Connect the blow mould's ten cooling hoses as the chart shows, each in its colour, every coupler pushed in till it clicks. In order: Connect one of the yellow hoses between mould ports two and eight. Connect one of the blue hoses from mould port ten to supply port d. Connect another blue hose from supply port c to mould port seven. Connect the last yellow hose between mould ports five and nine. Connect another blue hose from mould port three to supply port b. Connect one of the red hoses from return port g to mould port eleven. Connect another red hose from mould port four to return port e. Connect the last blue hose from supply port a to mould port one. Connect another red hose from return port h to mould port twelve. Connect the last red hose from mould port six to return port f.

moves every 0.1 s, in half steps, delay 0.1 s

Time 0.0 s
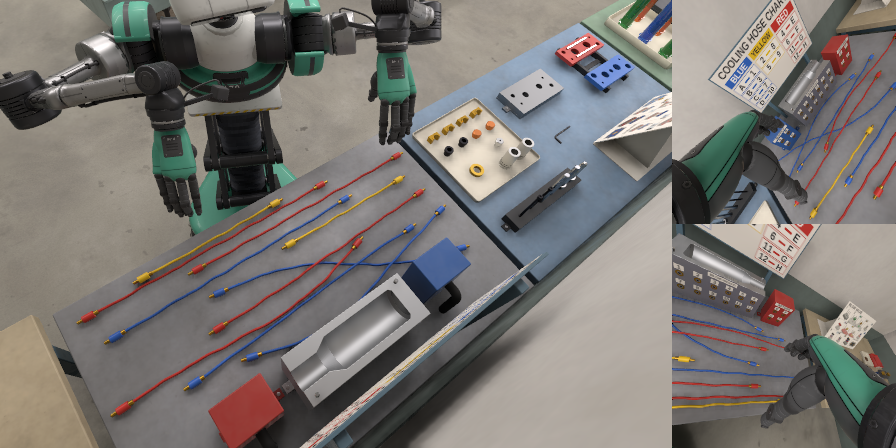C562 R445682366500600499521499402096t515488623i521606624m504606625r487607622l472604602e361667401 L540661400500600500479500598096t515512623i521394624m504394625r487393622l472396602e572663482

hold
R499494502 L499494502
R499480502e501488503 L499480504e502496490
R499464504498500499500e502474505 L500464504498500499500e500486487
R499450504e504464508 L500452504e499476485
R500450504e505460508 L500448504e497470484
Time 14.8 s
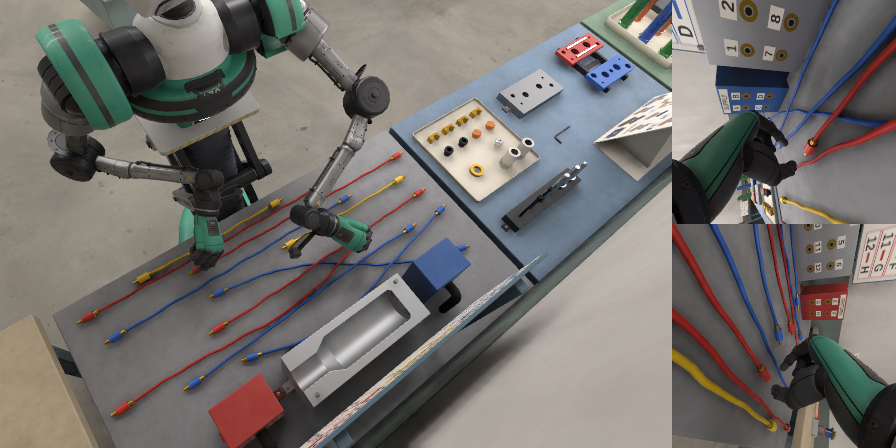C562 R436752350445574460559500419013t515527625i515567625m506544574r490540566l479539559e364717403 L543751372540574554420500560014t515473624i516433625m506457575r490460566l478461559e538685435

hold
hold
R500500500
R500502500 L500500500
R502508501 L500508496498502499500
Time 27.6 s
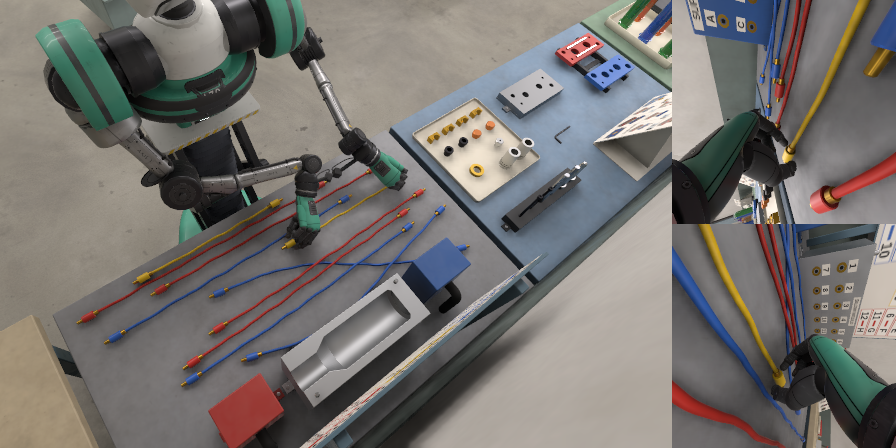C562 R498760372446574460559499419014t515526624i516567625m507543574r490540566l479539560e429712383 L574761429555574540442500581014t515474624i515432626m507457574r490460566l479461560e499709505

R500502500
hold
hold
Rt501505500i500497500 Lt500496500i500506499
R498500499e502496490 Li500506500
Rt501505500e503494486 Lt500495500i500506500
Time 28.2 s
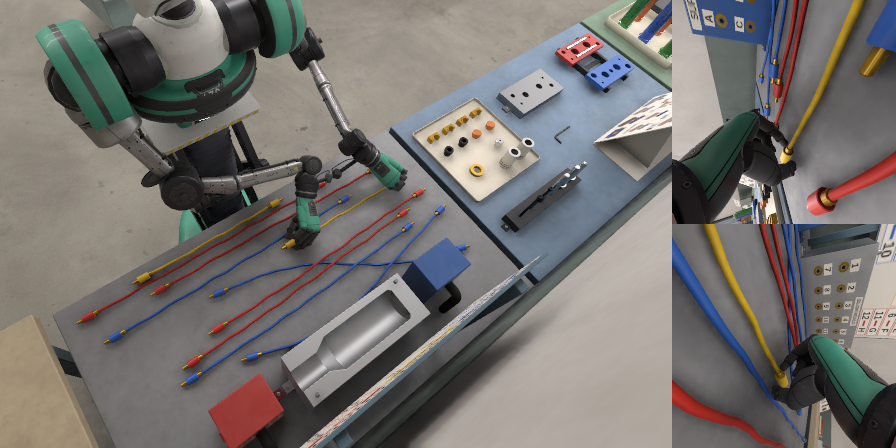C562 R498760372446574460559500419012t514528624i515567625m507543574r490540566l479539560e429712383 L574762429555574540442500581011t515472624i515435625m507457574r490460566l479461560e499709505

Rt501505500i500496500 L500498500t500496500i500505500
Rt501505500 Lt501496500i501506500
Rt501505500i500496500 Lt501500500i500503499
R500500500t501505500i501495500 Lt501493498i501508497m500500499r500499499l500500499
Rt501504499i501496499 Lt501486495i502514494m500500497r500500497l500500497
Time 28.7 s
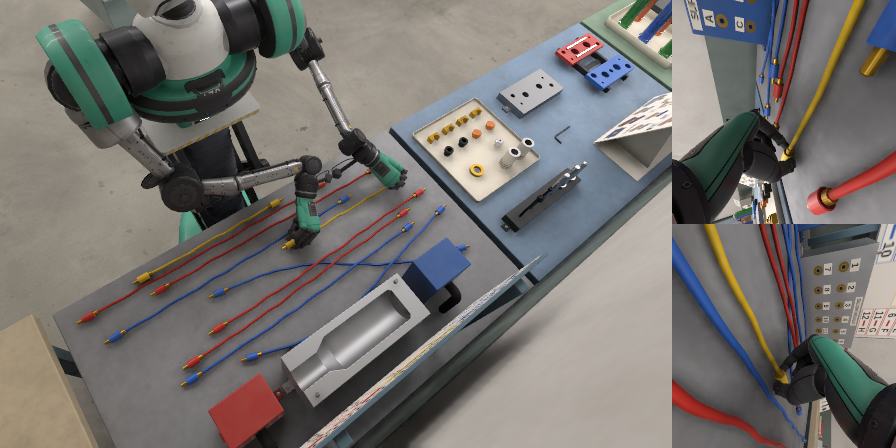C562 R498760372446574460559500419005t514533625i515563626m507543574r490540566l479539560e430711381 L574762429555574540442500581006t515470625i515440626m507457574r490460566l479461559e499709505

R500498500t502511496i502490496m500500498r500500497l500501498 Lt501481494i503517494l501500497
R499494502t502517494i502483494m500500497l501500497e502494490 L499492502m500500497r500500497
R499484504t502515494i502486495m500500497r500500497l501500497e504492484 L497480503m500500497r500500497l501499498
R496470505500498500500t501508497i501492498m500500497r500500497l501501497 L492464504500502500500t502483494m500500497l500500498
R495460507502496501500t501506498i501494498m500500497r500500497l501500498 L490452503500504500500m500500497r500500497l500500498
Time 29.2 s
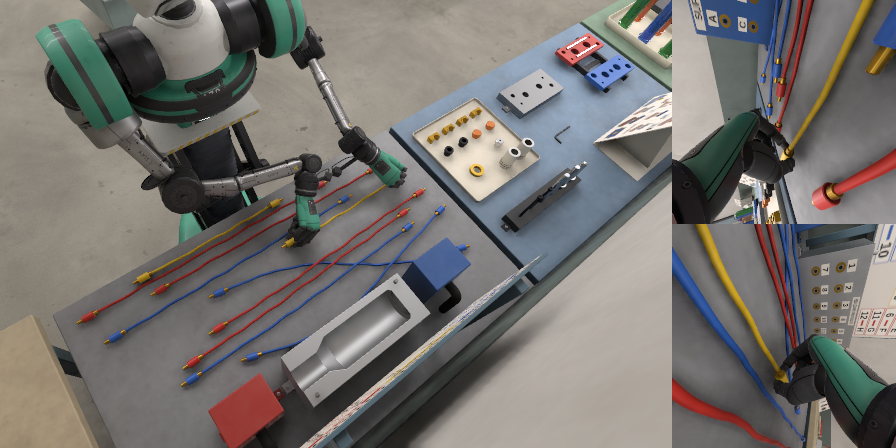C562 R498758372447574460559499420003t515535624i515562625m507543571r490540563l479539557e430710380 L574759429555574540442500581004t515468624i516441625m507456569r490460562l479460556e499709506

R497454503502490501500m500500497r500500497l500500498e487504489 L492446499500510500500m500500497r500500497l500500498
R500450496500482500500t501507498m500500497r500500497l500500498e480504484 L493444491500518500500
R502448484500472500500t501508498i501492498m500500497l500500498 L495444479500528500500i503517493m500500497r500499498l500499498
R505446476500464500500t501507498i501493498m500500497r500501497l500501498 L498446471500534500500
R503448474499462502500m500500497l500501498 L498448470501536503500
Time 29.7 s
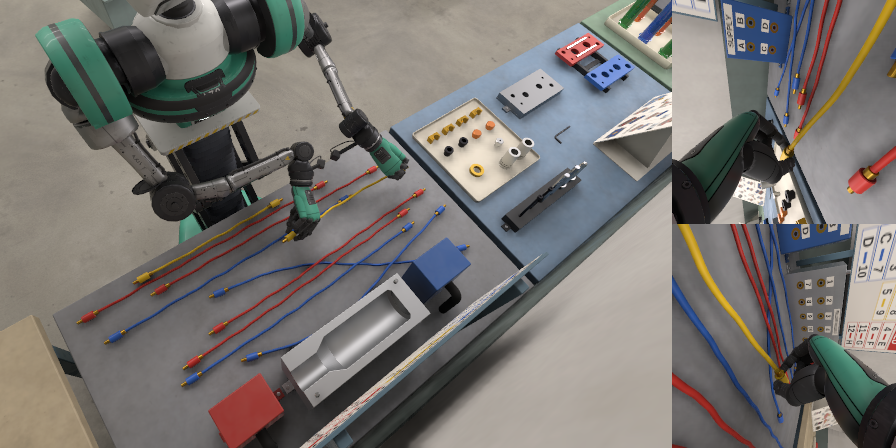C562 R498745370454575452572500431004t515534624i515562625m507544566r490540559l479540553e426710374 L573745426561574530456500590004t515468624i516441625m507456565r490460558l479460553e503702512

R505448474499460502500t501509498i501492498m500501498 L497448469501538503500m500499498r499499499l500499499
R509452471500460500500t501507498i501493498m500501498r499501499l500501499 L494452464500538500500
R511458470500460500500t501508498 L494456459500538500500
R516466468500462500500t501510497i502491497r499501499 L492466452500538500500t503483495r500499499l500499499
R521472465500462500500t501512496i502489496r500502499 L490474445499540502500
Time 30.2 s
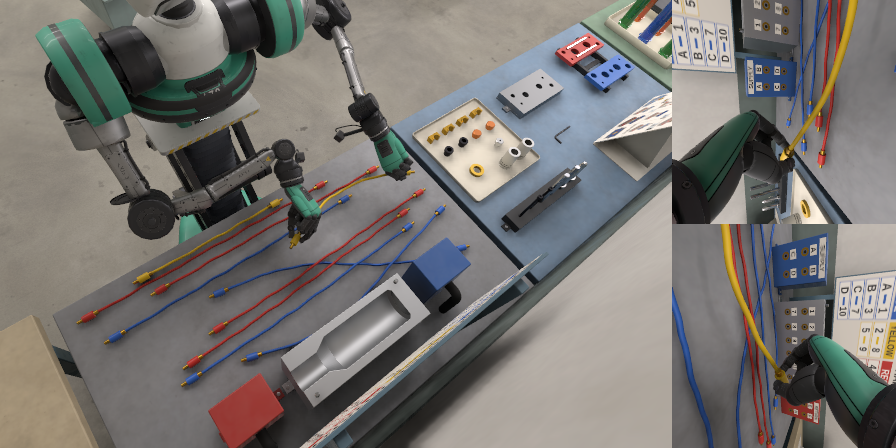C562 R501733363474574438592500461004t515534624i515562625m507545563r490542557l478541551e419706360 L572732416567574509488499599005t515468624i516441625m507455563r490459557l478459552e516689517

R524480464500460500500t501513496i502487496 L488480440499540502500
R525482462501460498500t502515495i502486496 L487480438500540500500
R525482462503460499500t502517494i502484495 L488482436500540500500
R525482462503460499500e469466457 L488484436499540502500
R528486464500460500500 L488488436499538502500
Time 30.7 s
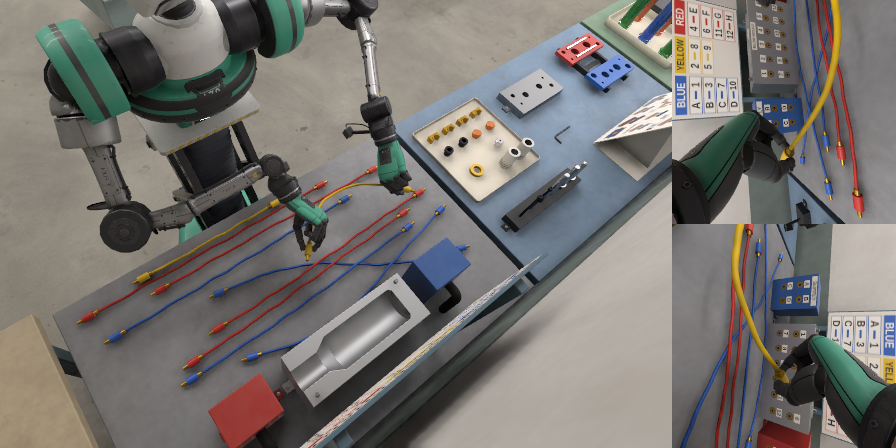C562 R509727353497574433600500496004t515535624i515562625m507545563r490543556l478541551e411700349 L570727399566574485524499597005t515468624i516441625m507455563r490458556l478458551e532675512

R533492468500460500500 L487492438499538502500e537480456
R540500472503460499500 L486498433499540502500e521522454
R546506474503460499500 L481504429499540502500
R547510477500460500500 L478508426500540500500
R547514477500460500500 L476508425498540499500
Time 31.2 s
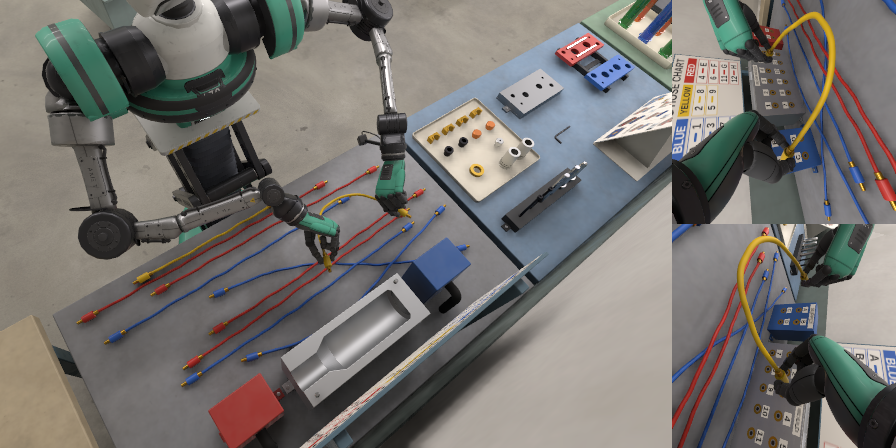C562 R520726346521574436595500532004t515535624i515562625m507544563r490543556l478541551e407692341 L565727380556575464556499583005t515468624i516441625m507455563r490458556l478458551e542674500

R546528474503464499500 L481510431497538501500
R543544469503468499500 L488512440499532502500
R536568466503476499500 L498514454500524500500
R530582464500482500500 L504518465500518500500
R524580469500488500500 L509522476500512500500
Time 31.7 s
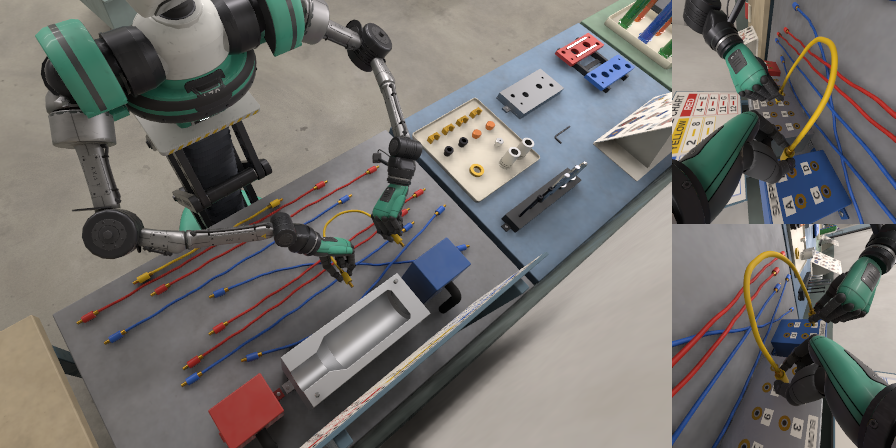C562 R532738338538574445582500557004t515535624i515562625m507544563r490543556l478541551e411687339 L562730364543575449577499564005t515468624i516441625m507455563r490458556l478458551e542686484

R518566475 L510522480500508500500
R511544483500496500500 L509518486
R505524491500498500500 L505514493t503482494i502516494r500499499
L503506497
Rt501511497i502489497l500500499
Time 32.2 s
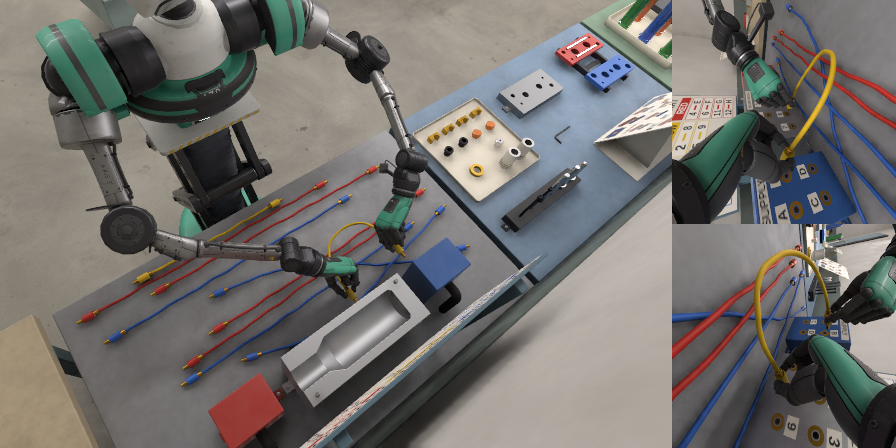C562 R536750333541574446580500560003t515535624i515562625m507544563r490543556l478541551e417688341 L564735360540575447580499560005t515468624i516441625m507455563r490458556l478458551e541690477

R499500502t500506498i501493498
hold
Rt501507498
Rl500500501
hold
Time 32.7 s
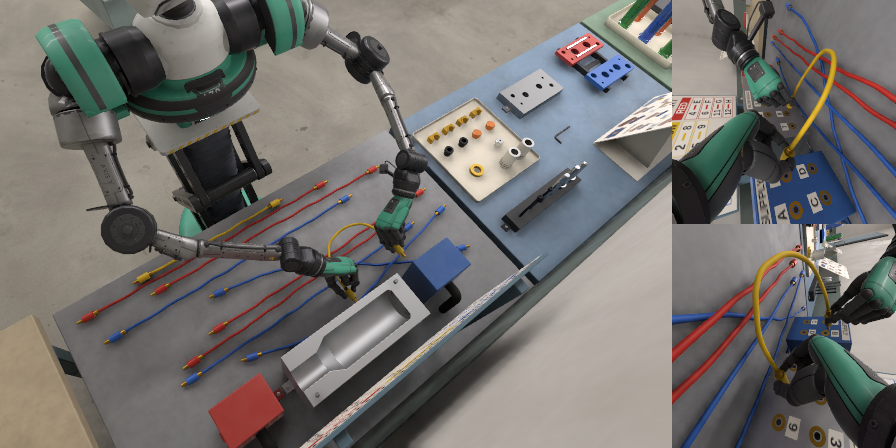C562 R536750333541574446580500560005t514534624i515562625m507544563r490543556l478541550e417688342 L564735360540575447580499560005t515468624i516441625m507455563r490457556l478458551e541690477

hold
hold
hold
hold
hold
R503498497504500501500
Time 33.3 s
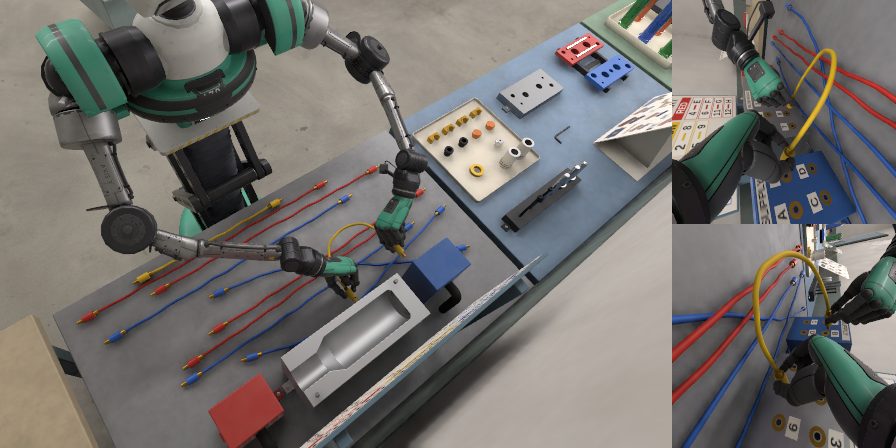C562 R536750333541574446580500560005t515534624i515562625m507544563r490543556l478542551e417688342 L564735360540575447580499560005t515468624i516441625m507455563r490457556l478458551e541690477

R505498491505498504500
R509496488505498504500
R507496486505500504500
R509496486
R509496488502500501500e516484497
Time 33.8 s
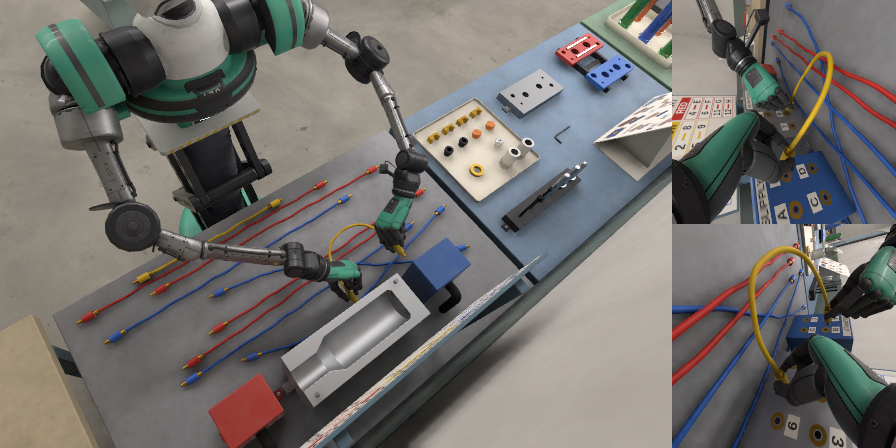C562 R537750331539577450579500561005t515534624i515562625m507544563r490543556l478542551e421684341 L564735360540575447580499560005t515468624i516441625m507455563r490457556l478458551e541690477

R505498491
R503498492
hold
Rt499510497i501492497l501500500
R500500496t500512497i502490497
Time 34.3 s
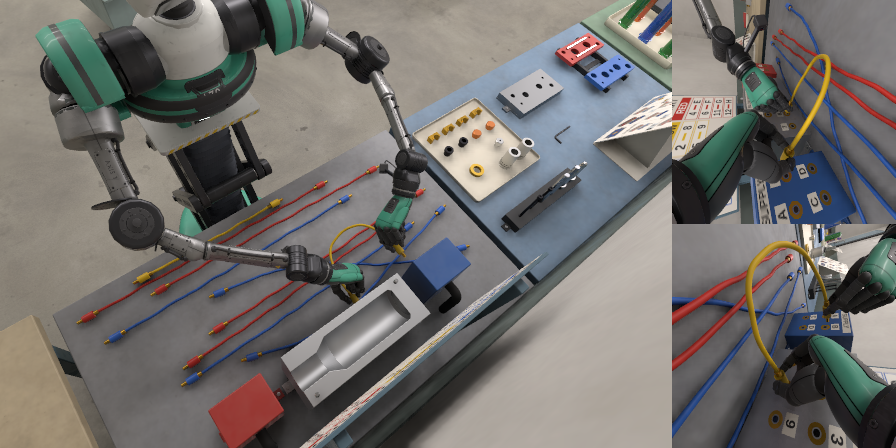C562 R538749329539578450579500561005t515533624i515562625m507544563r490543556l478542551e423682341 L564735360540575447580499560005t515468624i516441625m507455563r490457556l478458551e541690477

Rt500513496i502488496
Rt500515495i502486496
Rt500516495i502484495
hold
Rt501517494i503484494
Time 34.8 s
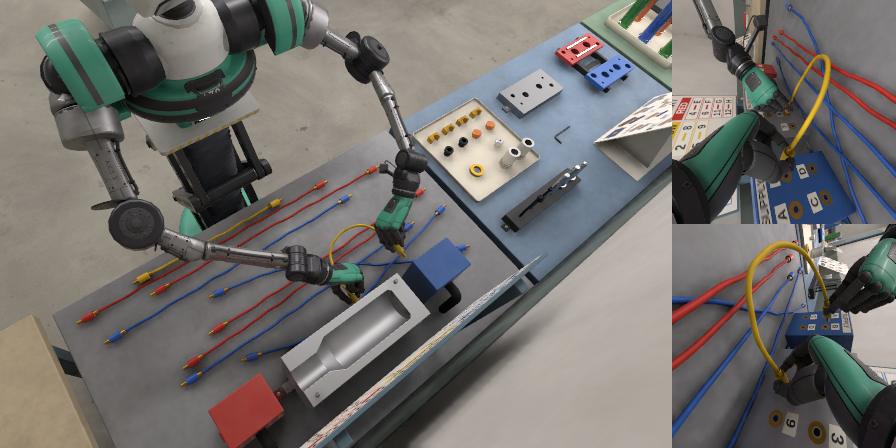C562 R538749329539578450579500561004t515534624i515561625m507544563r490543556l478542551e423682341 L564735360540575447580499560005t515468624i516441625m507455563r490457556l478458551e541690477

hold
Rt502526489i505475489
R503498499t503533484i506469484
R504498495t503534484i506468484
R505496487t503534483
R505496481i506468483
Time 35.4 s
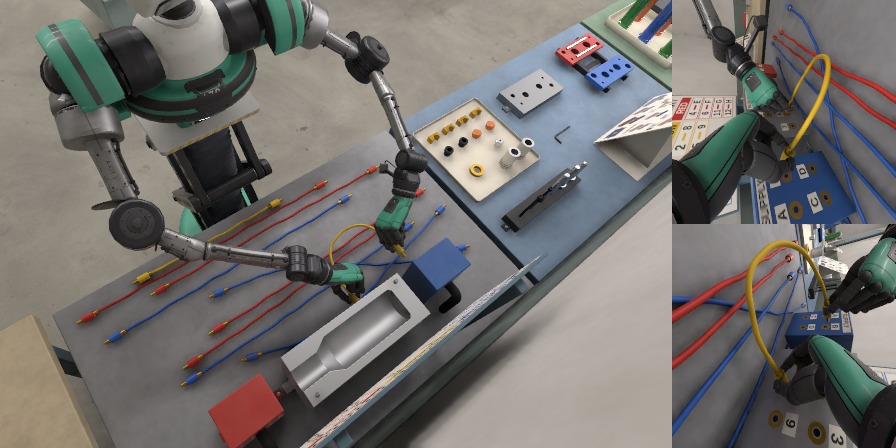C562 R538749329539578450579500561003t515535624i516561625m507544563r490543556l478542551e423682341 L564735360540575447580499560005t515468624i516441625m507455563r490457556l478458551e541690477

R506498477
R508498473
R507496469
R508496467t504533483i505467483 L501502498
R507498470
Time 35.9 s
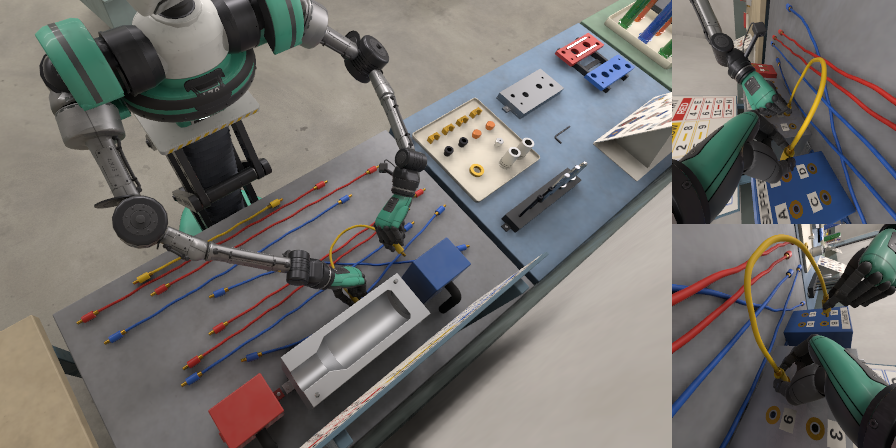C562 R540749327539578451579499562002t516536624i517562625m507544563r490543556l478542551e425681341 L564735360541575447580499560005t516468624i516441625m507455563r490457556l478458551e541690477

R504498472
L501502496500500500500
R503500480
R503500492
R502502501e499494497
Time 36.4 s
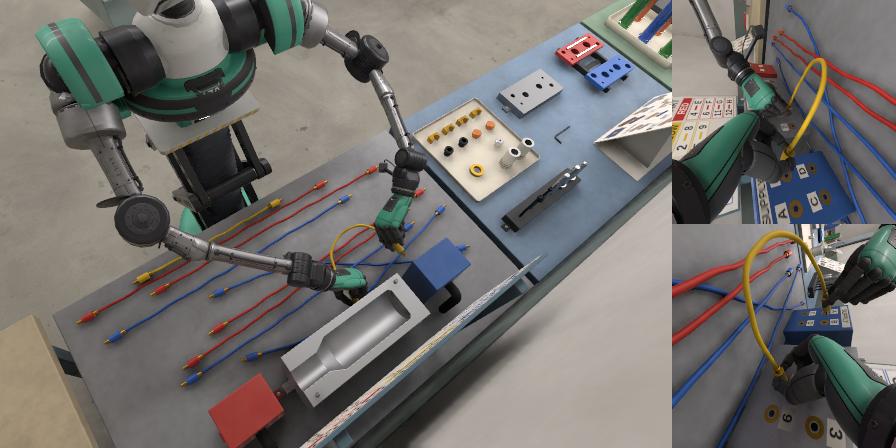C562 R540749326539578451579500562001t519537623i517563625m507544563r490543556l478542551e426681342 L564735360541574447580499560005t516468624i516441625m507455563r490457556l478458551e541690477

R502502507e499494497
R501502509
hold
R500500504
R500500504
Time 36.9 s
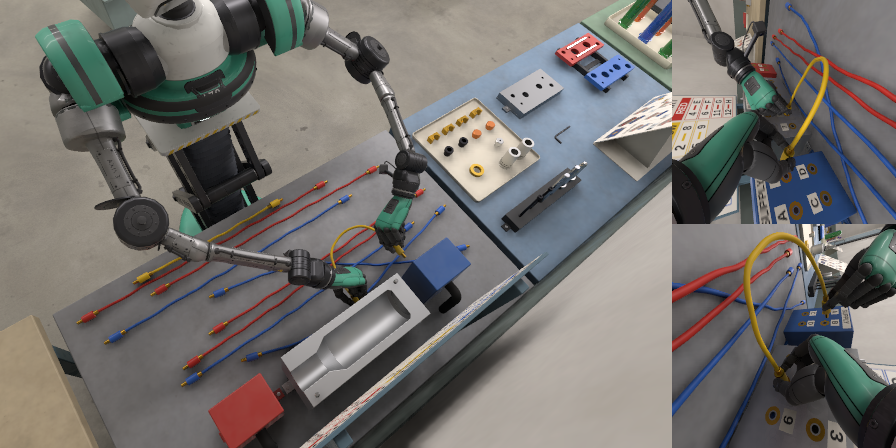C562 R540749327539577450579500561002t517537623i516562625m507544563r490543556l478542551e425680341 L564735359540575447580499560005t516468624i516441625m507455563r490457556l478458551e541690477

hold
Rt501517494i503482494
Rt500501500i500500501
Rt500499500i500501500
Rt500499500i500502500
Rt500499499i500502499
Rt501499499i500503500 Lt501482494
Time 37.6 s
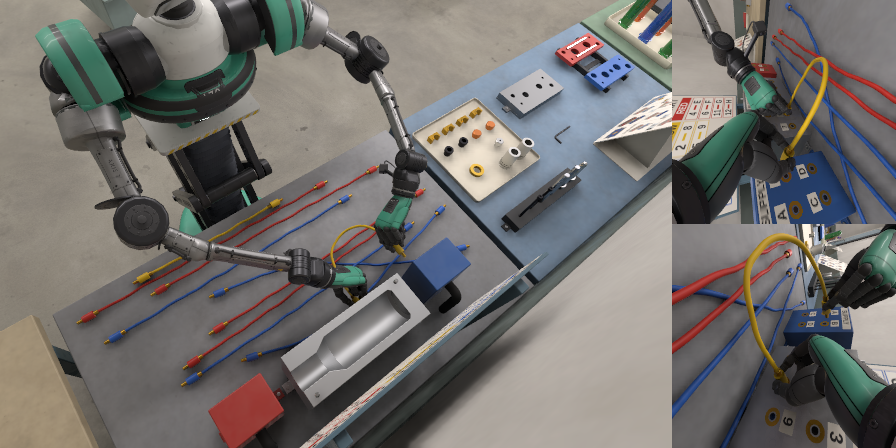C562 R540749327539577450579500561006t516533624i515564625m507544563r490543556l478542551e425680341 L564735360541574447580499560005t516468624i516441625m507455563r490457556l478458551e541690477

Rt500494500i500503500m500500503r500498503l500499501
Rt500493500m500500506r500499503l501498505
R497496503t499494500r500498506l500499504
R492492510t499498500m499500506r500499504l500499503
R484484515m499501503l500500502 L496498499
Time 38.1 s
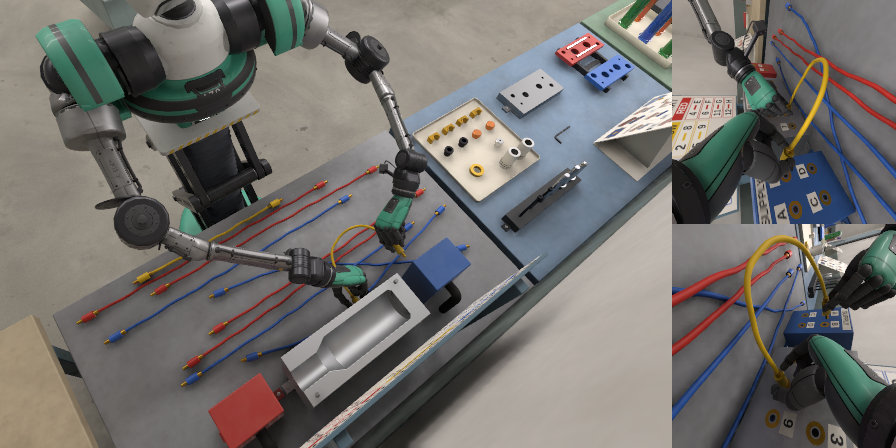C562 R540749328539577450579500561015t516526624i515568625m507544568r490542560l478540555e425680341 L564735360540574447580499560005t515468624i516441625m507455563r490457556l478458551e541690477

R474474524t499501501m499500502r500500502 L495498496
R461464520m500500502r500500502l501500502 L485498488
R447462504r500500502 L472498477
R433462484m500500502r500500502l500500502 L456498464
R424466468l500500502 L445498454
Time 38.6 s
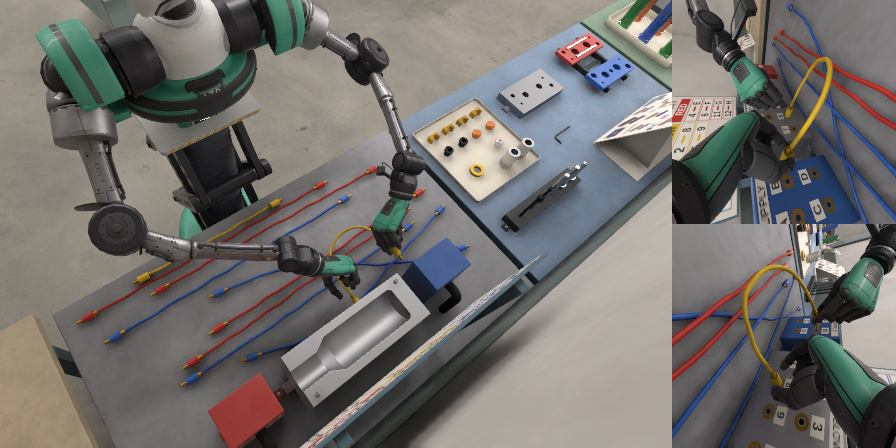C562 R532742332539577450579500561015t515526625i516568625m506544572r490541564l479539558e414680336 L561735357540575447580499560005t515468624i516441625m507455563r490457556l478458551e541691476

R418466457m500500501 L437498447
R417466454m500499501r500499501 L433496443497500501500
R419466455e423454482 L435498446
R420470456 L438500449
R427474460 L447500453
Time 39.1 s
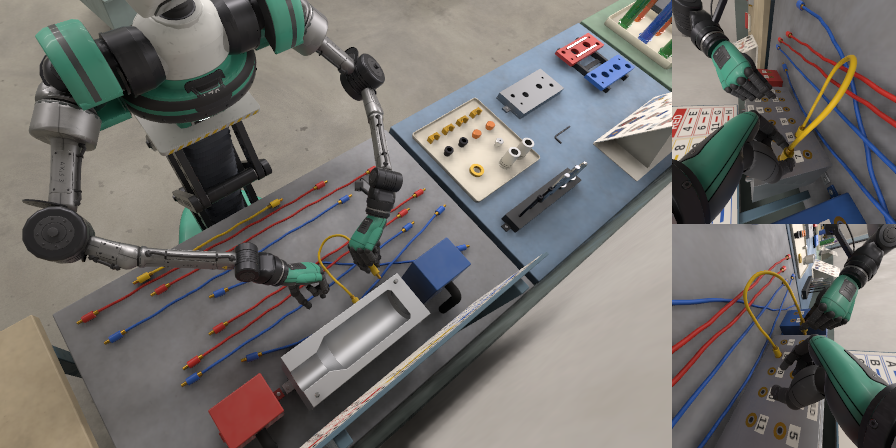C562 R511733322539577450579500561014t515526625i516568625m506543574r490540566l478539559e394671329 L546735343540574446580500560005t514468624i516441625m507455563r490457556l478458551e538696465

R438484466 L458502457t504482494i502515495
R452490474 L474500467
R469496484 L484502479
R484500492 L493502489
hold
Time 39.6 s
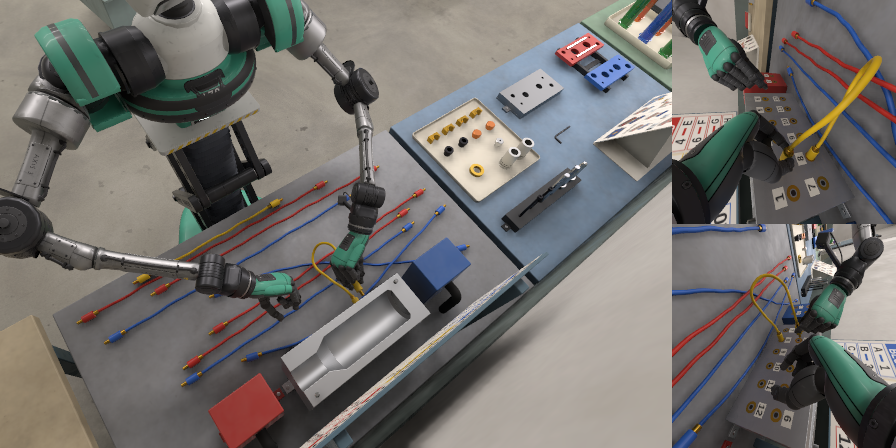C562 R497729314539577450579500561014t515526625i516568625m506543574r490540566l478539559e380665329 L536735333540574446580500560004t514468624i516441626m507455563r490457556l478458551e535698455

hold
hold
L501502496500494500500
L503506491502488501500
L505504487501490503500
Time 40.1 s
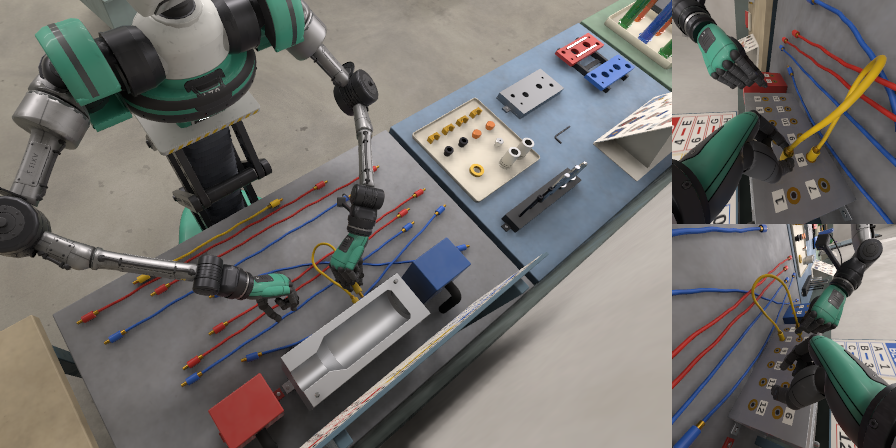C562 R496729313539577450579500561014t515526625i516568625m506543574r490540566l478539559e380665329 L536736333541574447579500561004t514468624i516441626m507455563r490457556l478458551e534699455

L507502488
L508500490500498500500t506482494i503516494
L507500494
L506498496
hold
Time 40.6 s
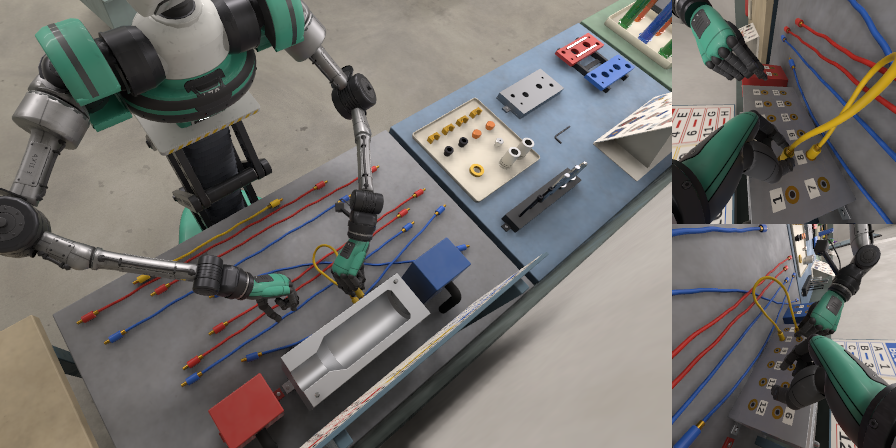C562 R496729313539577450579500561014t515526625i516568625m506543574r490540566l478539559e380665329 L537737330543575450576500565004t515468624i516441625m507455563r490457556l478458551e533699452

hold
L503498497t505478492i503519493
Lt506468485i505529486m500500501r500500501
L507498494t506465483i505532483
L512498492t506465482i505533482
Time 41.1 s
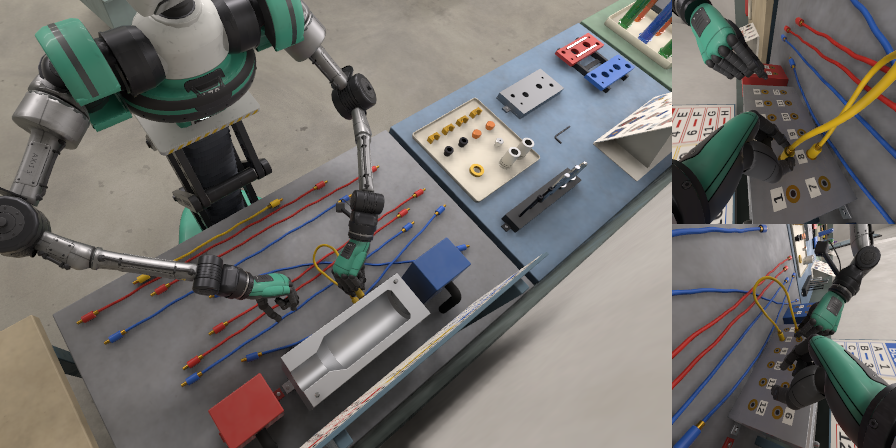C562 R496729313539577450579500561014t515526625i516568625m506543574r490540566l478539559e380665329 L538737330543575450576500565004t515467624i517441626m507455563r490457556l478458551e533699452

L517496487t507465483m500500499r500499500
L521496489
L526496488
L529496485
L529496485t504466484i507535481
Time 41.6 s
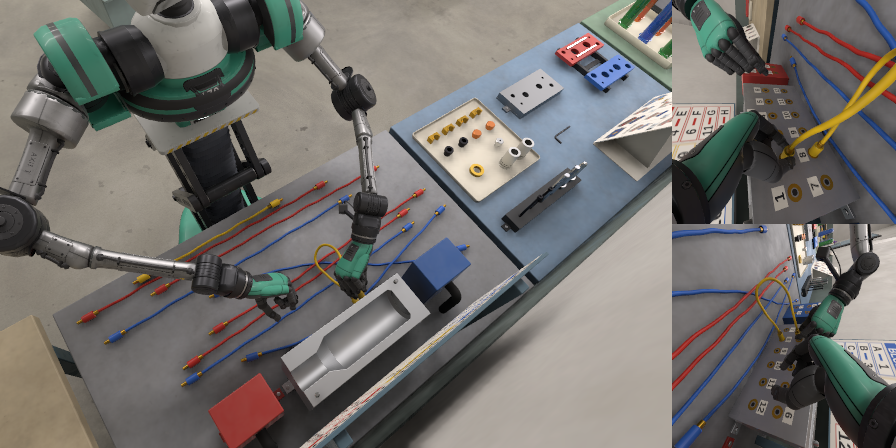C562 R495729314539577450579500561014t515526625i516568625m506543574r490540566l478539559e380665329 L539736328542576450577500564003t517466624i516441625m507455562r490457556l478458551e533698449

L526498486
hold
hold
L515498495
L505500498
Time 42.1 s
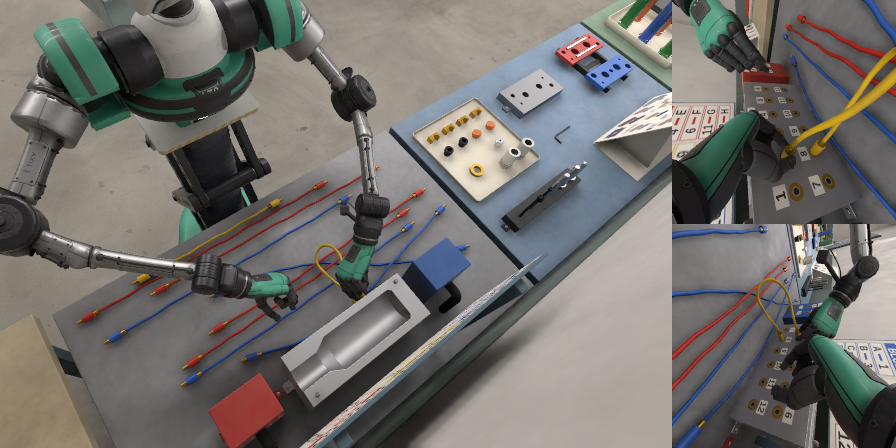C562 R495729314539577450579500561014t515526625i516568625m506543574r490540566l478539559e380665329 L540736327541576450577500564003t517466624i516440626m507455562r490457556l478458551e533698448

L500502500
L495502502
hold
L497500501
hold
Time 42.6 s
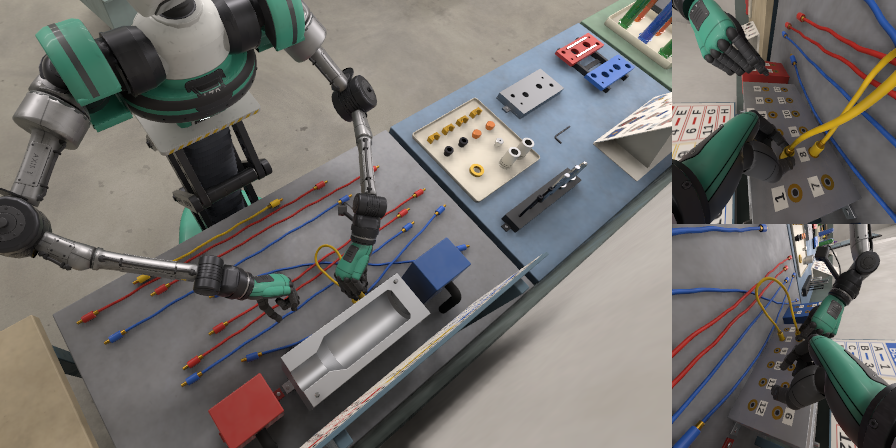C562 R496729313539577450579500561014t515526625i516568625m506543574r490540566l478539559e380665329 L539737328543575450576500565003t515467624i516441625m507455562r490457556l478458551e533699449

hold
Lt502482494i503519493
Lt501500500i500501500
Lt500501500i500499500
Lt500501500i500499500
Lt500501499i500498499
Lt501501499i500498499
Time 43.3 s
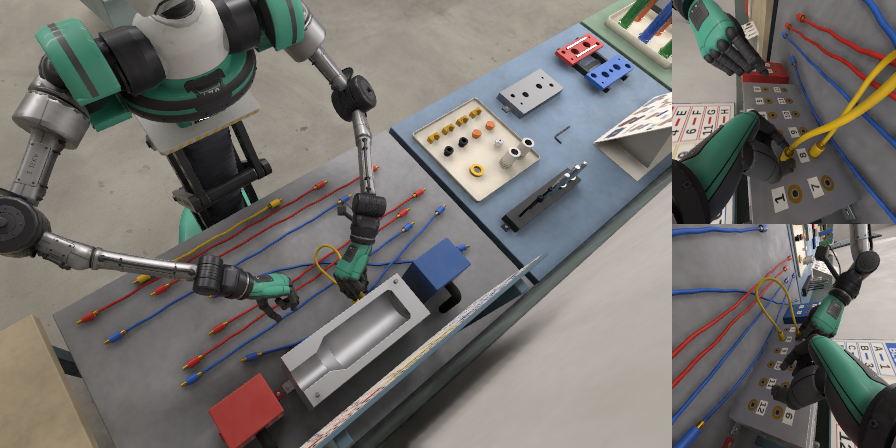C562 R496729313539577450579500561014t515526625i516568625m506543574r490540566l478539559e380665329 L539737328543575450576500565008t515470624i515439626m507455562r490457556l478458551e533699450

Lt501505500i500494500m500501504r500502503l500502503
Lr500501503l500501503
Lm499501508r500502506l501503504
Lt499501500l501501505
R500500500500502500500 L499496504m500500506r500500504l500500503
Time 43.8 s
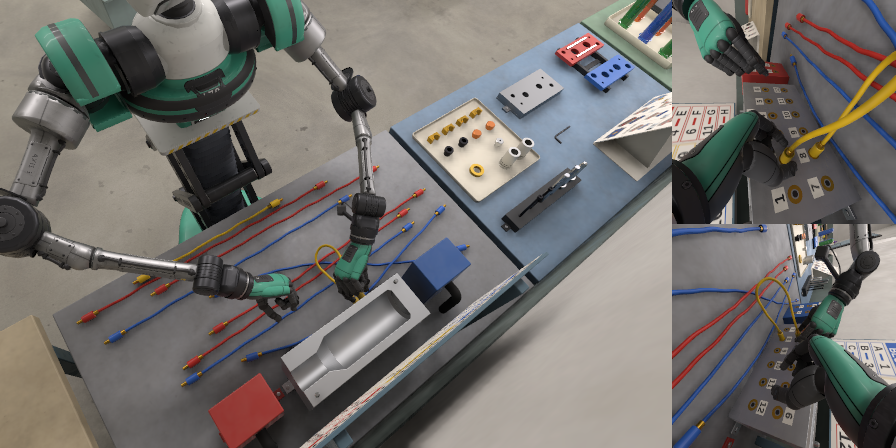C562 R496729313539577450579500561014t515526625i516568625m506543574r490540566l478539559e380665329 L539737328543575450576500565015t516475624i516433626m506457569r490459561l478460555e533699450

R498500499500504500500 L494490511t499499500m500499503r500500502l500500503
R496502499500508500500 L488482521m500500502r500500502
R494504498500512500500 L481474534500498500500m500500502l501501502
R492504497499520502500 L488472545500490500500r500501502
R491502497497528501500 L504478553500482500500
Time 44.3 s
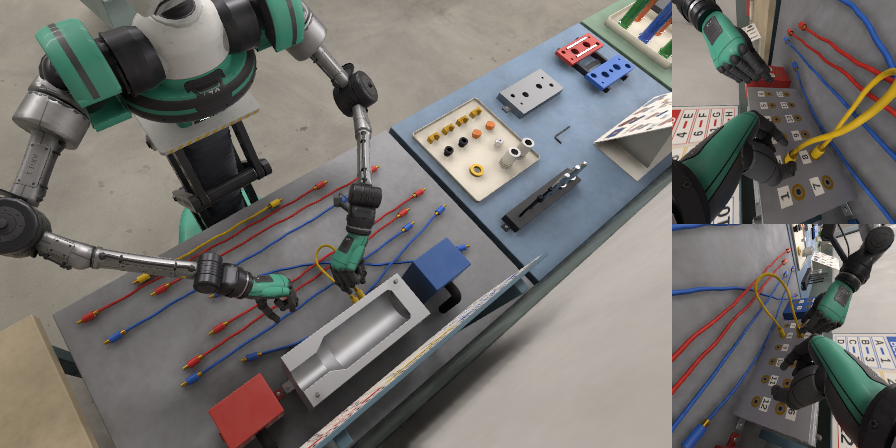C562 R495730313535578447583500555014t515526625i516568625m506543574r490540566l478539559e379666329 L536732333544575450575500566014t515474624i516432626m506457573r490459565l479461559e534699454

R489500496498534499500 L523488558500474500500
R485498494498538499500 L540494560500466500500
R485498494497540501500 L548496560500462500500
R485496494497540501500e504522506 L548498560500462500500
R485496494498540499500e509518503 L549498559501462498500
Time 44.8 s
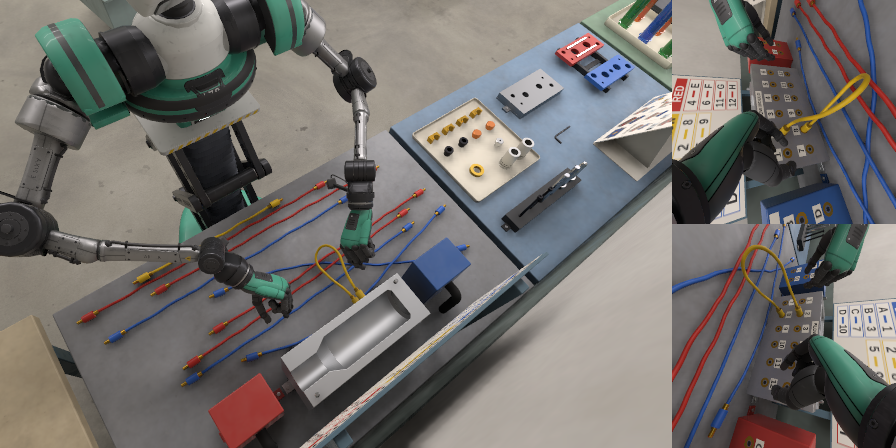C562 R491730311516577438597501526014t515526625i516568625m506543574r490540566l478539559e377674332 L544730349555575463554501584014t515474624i516432626m507457574r490460566l479461559e534700468

R486498493498540499500 L552498555503462499500
R488500491497540501500 L553498552500460500500
R491500490497540501500 L555500546500460500500
R492500488497542501500 L555500542501462498500
R492498486497540501500 L556500540501462498500
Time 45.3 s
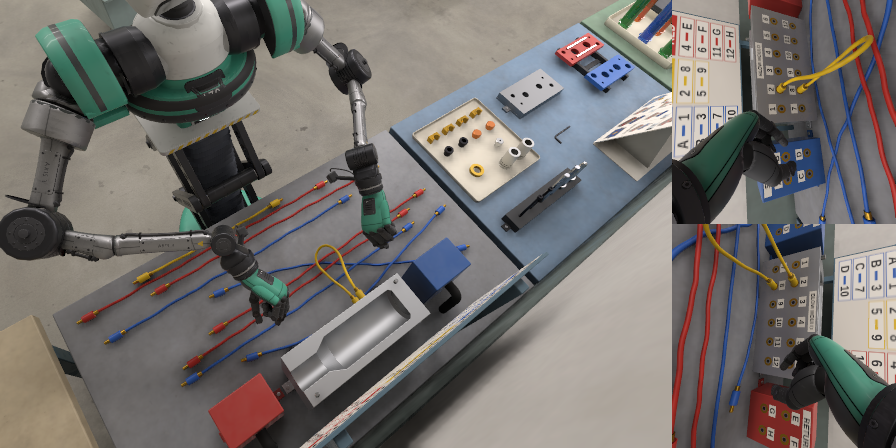C562 R486730308493577436599501489014t515526625i516568625m506543574r490540566l478539559e381679333 L559730364564575485522501597014t515474624i516432626m507457574r490460566l479461559e531702478

R493498485497540501500 L558500540501462498500
R494500483497540501500 L558500540502460501500
R493500485497540501500 L558498539502460501500
R493500485499540502500 L558500539501462498500
R494500483499540502500e544506503 L558502539501462498500
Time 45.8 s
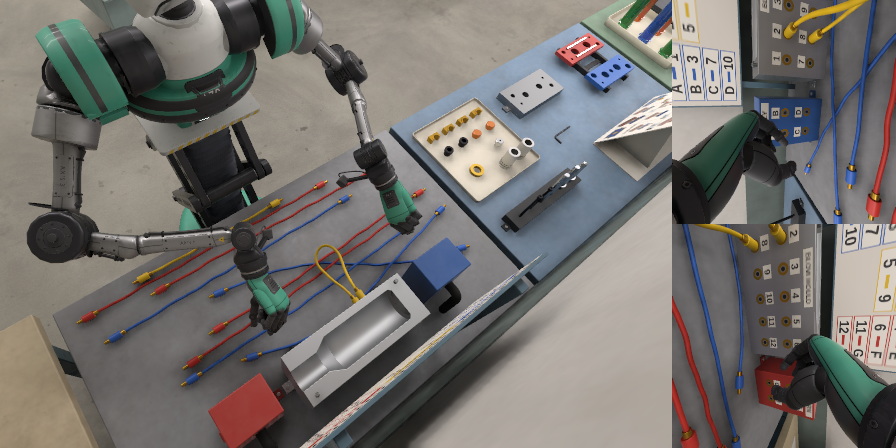C562 R483730304470576442589501454014t515526625i516568625m506543574r490540566l478539559e390684334 L574730376566575508488500599014t515474624i516432626m507457574r490460566l479461559e529704478

R494500483497540501500 L558500539500462500500
R492498482497540501500 L558498539500462500500
R491500484497540501500 L558498540501462498500
R491502484497538501500 L558502540501462498500
R492506482497536501500 L556508538500464500500
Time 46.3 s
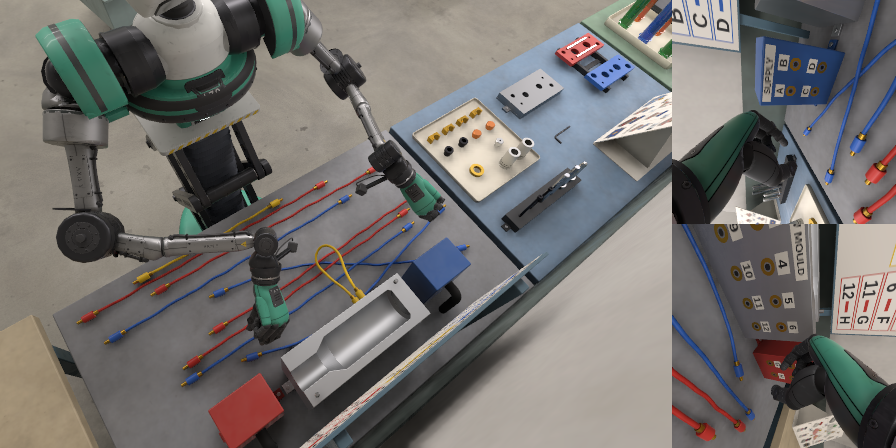C562 R481730300451575457566501425014t515526625i516568625m506543574r490540566l478539559e402686336 L589730387559575530455500589014t515474624i516432626m507457574r490460566l479461559e528705476

R494520483499532502500 L551522536500470500500
R495538485499526502500 L545536534501476498500
R494554487499520502500 L538552529501482498500
R497560486498516499500 L535562528500484500500
R497562486498512499500e526512516 L533564527500486500500
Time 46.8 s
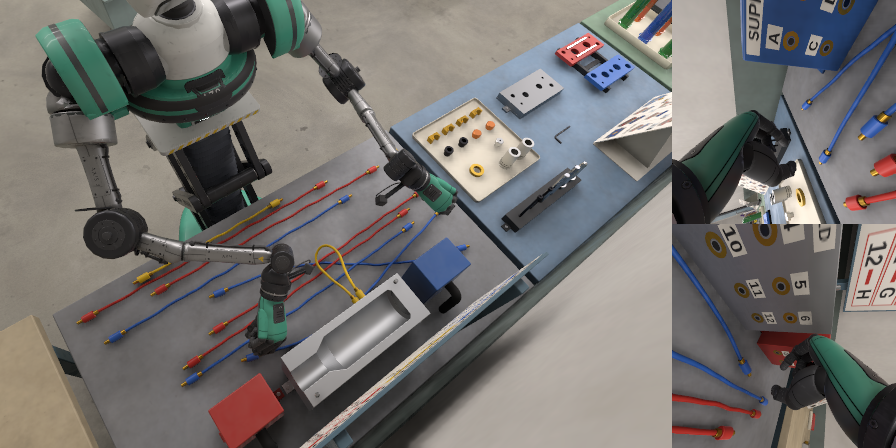C562 R479740297440575470546501411014t515526625i516568625m506543574r490540566l478539559e411689340 L600739397551575543435500576014t515474624i516432626m507457574r490460566l479461559e527706473

R496562488498512499500 L533562527501488498500
R497552490498510499500 L526552522501490498500
R498538495500508500500 L517538517500492500500
R500520496 L509520510
hold
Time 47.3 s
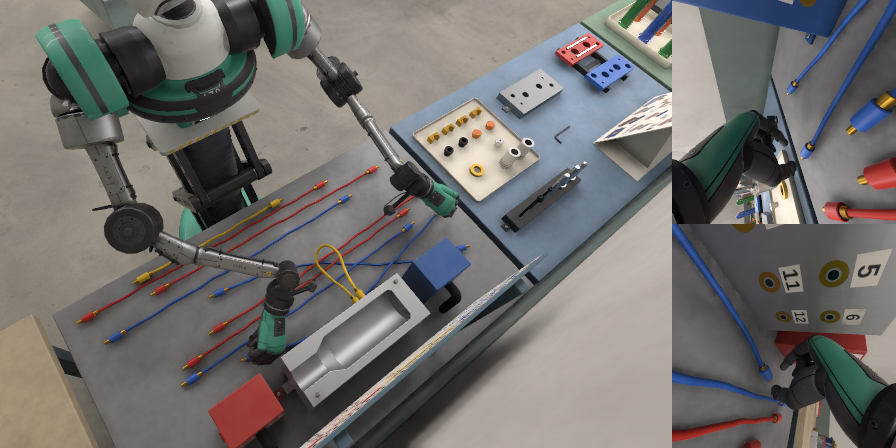C562 R478753294437574476537501407014t515526625i516568625m506543574r490540566l478539559e417692345 L607753403546574549428500569014t515474624i516432626m507457574r490460566l479461559e526708470

L500500500
hold
R498500499 L500500500
hold
hold
L500498500e484512492
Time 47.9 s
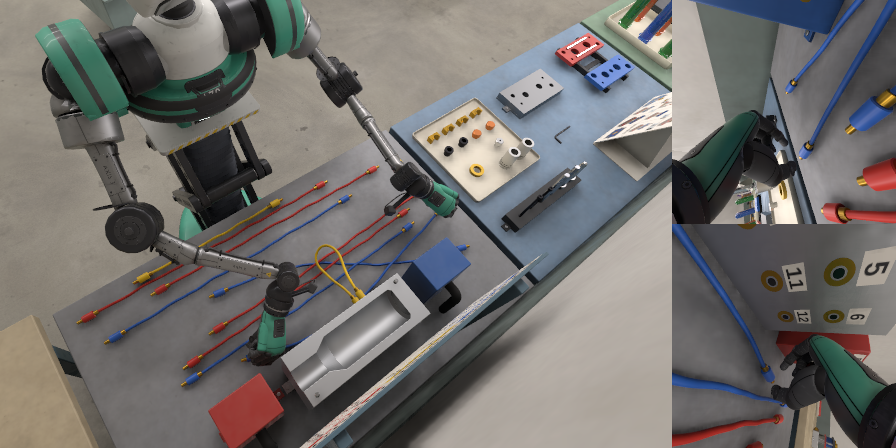C562 R478753294438574476537501407014t515526625i516568625m506543574r490540566l478539559e418693345 L607753403546574548428500569014t515474624i516432626m507457574r490460566l479461559e526708470

Le466526481
Le455532473
L501498503e452530467
Le451526465
L501500503501498498500e464518472
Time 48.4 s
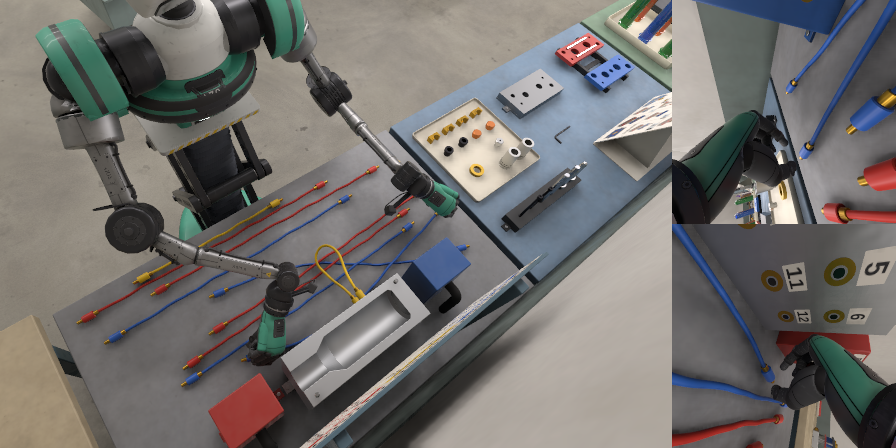C562 R478753294438574476537501407014t515526625i516568625m506543574r490540566l478539559e418693345 L607753403546575548428500569014t515474624i516432626m507457574r490460566l479461559e518714465

Le482508485
hold
hold
hold
hold
R502500501e499516515
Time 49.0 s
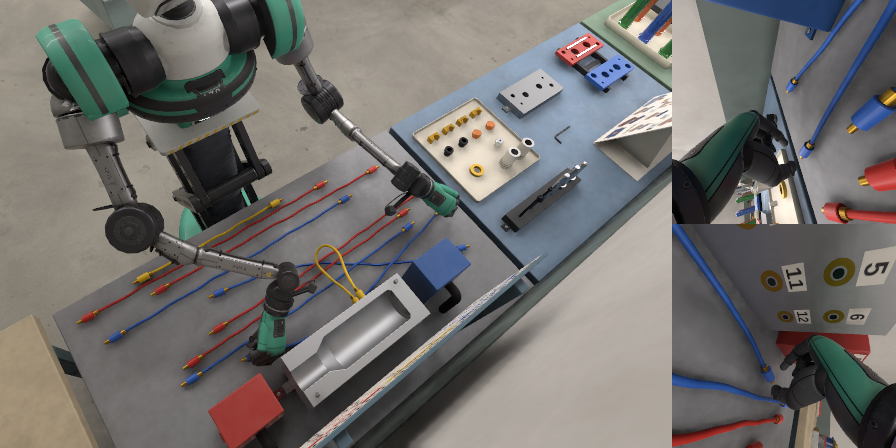C562 R478753294438574476537501407014t515526625i516568625m506543574r490540566l478539559e418693345 L607753403546574548428500569014t515474624i516432626m507457574r490460566l479461559e513716461

Re500532528
R499500502e499538536
Re501536537
R500498500498500499500e504534540
Re508534541
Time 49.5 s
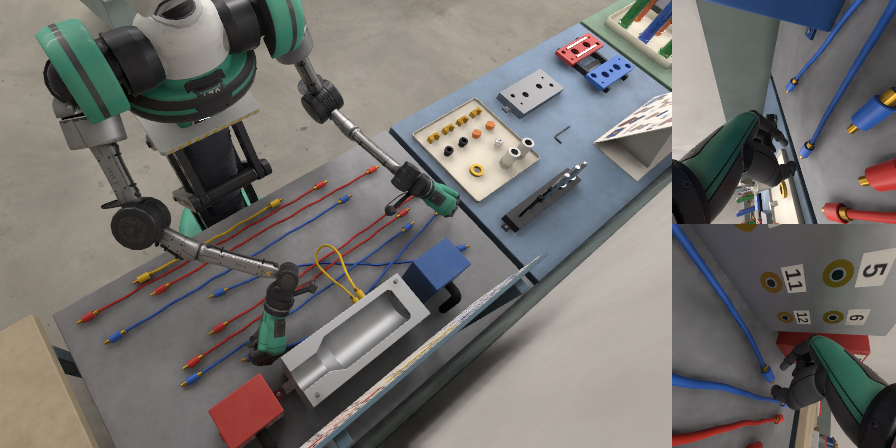C562 R478753294438575476537501407014t515526625i516568625m506543574r490540566l478539559e418700352 L607753403546574549428500569014t515474624i516432626m507457574r490460566l479461559e513716461

Re512530543
Re514526543
R500498500e518522545
Re516518538
hold
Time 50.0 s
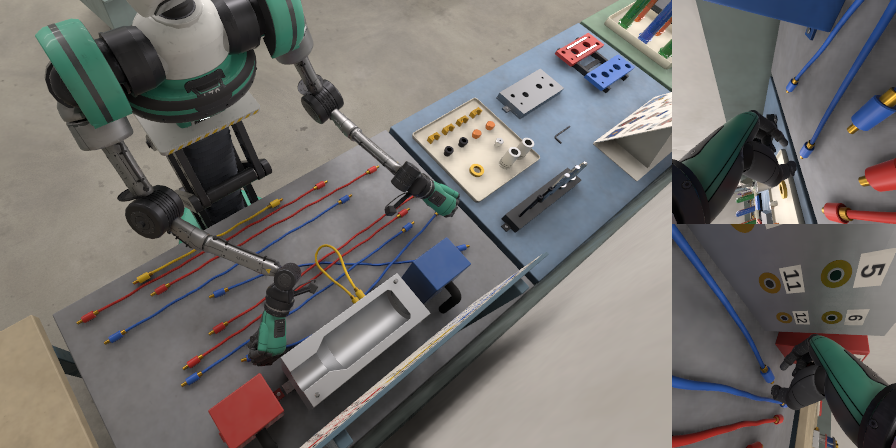C562 R478753294438575476537501407014t515526625i516568625m506543574r490540566l478539559e421707363 L607753403546574549428500569014t515474624i516432626m507457574r490460566l479461559e513716461

hold
hold
R501504498500502500500 L494508498500502500500
R501510498 L491518497500504500500
R503514499498502499500 L491526497
